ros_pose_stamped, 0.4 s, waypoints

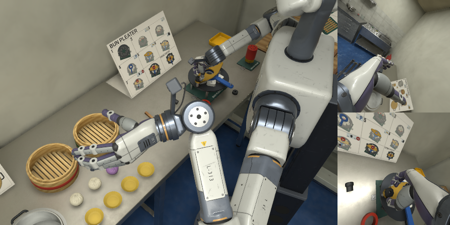R 402 -385 146, 0 0 -100, 60 -80 0, 41, tips 14 19 124, 24 75 125, 6 74 125, -10 41 65, -22 39 59. L 438 474 667, 98 -4 -22, -3 -100 4, 96, tips 15 12 123, 21 -106 124, 4 -106 125, -13 -107 122, -28 -104 102. Base. Camera 158 839 1220, 20 -64 -74, -94 -35 4
right_pose: {position: {x: 0.4017, y: -0.3855, z: 0.1460}, orientation: {x: -0.950, y: -0.314, z: 0.001, w: 0.001}}
right_gripper: {position: 0.0406}
right_thumb: {thumb_x: 0.0140, thumb_y: 0.0188, thumb_z: 0.1238}
right_index: {index_x: 0.0242, index_y: 0.0746, index_z: 0.1249}
right_middle: {middle_x: 0.0062, middle_y: 0.0742, middle_z: 0.1249}
right_ring: {ring_x: -0.0100, ring_y: 0.0410, ring_z: 0.0647}
right_little: {little_x: -0.0216, little_y: 0.0392, little_z: 0.0592}
left_pose: {position: {x: 0.4383, y: 0.4737, z: 0.6665}, orientation: {x: 0.781, y: 0.002, z: 0.624, w: 0.025}}
left_gripper: {position: 0.0960}
left_thumb: {thumb_x: 0.0150, thumb_y: 0.0120, thumb_z: 0.1231}
left_index: {index_x: 0.0211, index_y: -0.1056, index_z: 0.1242}
left_middle: {middle_x: 0.0040, middle_y: -0.1062, middle_z: 0.1253}
left_ring: {ring_x: -0.0126, ring_y: -0.1069, ring_z: 0.1215}
left_little: {little_x: -0.0282, little_y: -0.1044, little_z: 0.1022}
base: {forward: 0.0000, left: 0.0000, turn_left: 0.000}

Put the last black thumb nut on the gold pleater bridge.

right_pose: {position: {x: 0.4013, y: -0.3857, z: 0.2029}, orientation: {x: -0.950, y: -0.314, z: 0.001, w: 0.001}}
right_gripper: {position: 0.0407}
right_thumb: {thumb_x: 0.0150, thumb_y: 0.0188, thumb_z: 0.1238}
right_middle: {middle_x: 0.0061, middle_y: 0.0743, middle_z: 0.1249}
right_ring: {ring_x: -0.0099, ring_y: 0.0407, ring_z: 0.0659}
right_little: {little_x: -0.0211, little_y: 0.0395, little_z: 0.0585}
left_pose: {position: {x: 0.4382, y: 0.4740, z: 0.6666}, orientation: {x: 0.781, y: 0.002, z: 0.624, w: 0.025}}
base: {forward: 0.0001, left: 0.0001, turn_left: 0.000}
